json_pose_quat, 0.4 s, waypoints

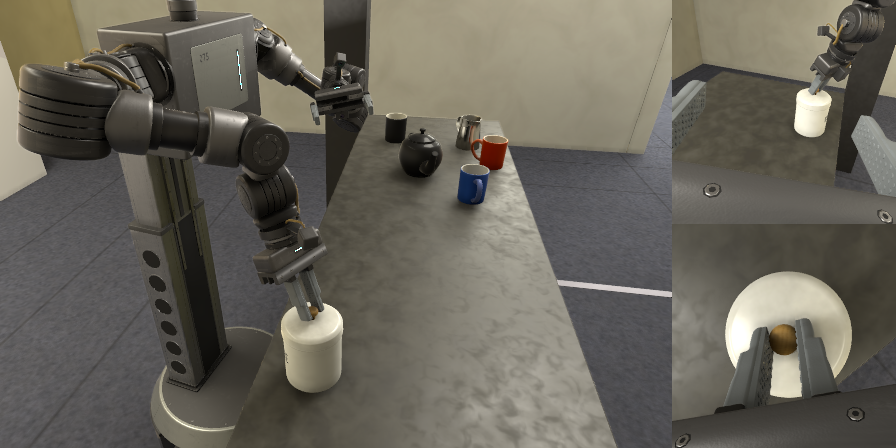R 537 -434 144, 39 -15 -91, -35 -94 0, 19. L 442 -5 334, 44 -90 -7, -89 -42 -17, 110. Camera 777 -965 651, -30 81 -51, 94 35 0
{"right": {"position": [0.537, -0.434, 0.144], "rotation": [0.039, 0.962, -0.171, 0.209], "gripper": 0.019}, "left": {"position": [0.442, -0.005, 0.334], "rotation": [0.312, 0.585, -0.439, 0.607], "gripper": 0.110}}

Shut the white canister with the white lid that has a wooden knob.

{"right": {"position": [0.536, -0.434, 0.126], "gripper": 0.006}}
